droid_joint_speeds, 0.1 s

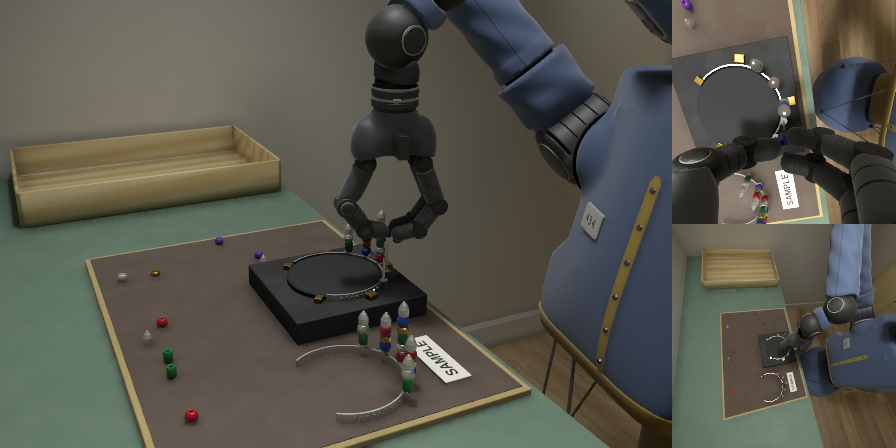R joints 143 22 -108 127 -61 41 20, 501 11 891, 0 0 -100, -100 2 0, 2, tips 0 -15 159, 15 12 160, -15 7 159. Torso joints 335. Base. Camera 767 856 1262, -20 -91 -37, -98 22 0

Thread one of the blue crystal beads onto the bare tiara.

[-0.04, 0.03, -0.03, 0.03, 0.00, -0.06, -0.01, 1.00, 0.000, 0.000, 0.000, 0.000, 0.000, 0.000, 0.000, 0.000, 0.000, -0.001, 0.000, 0.000, 0.00]
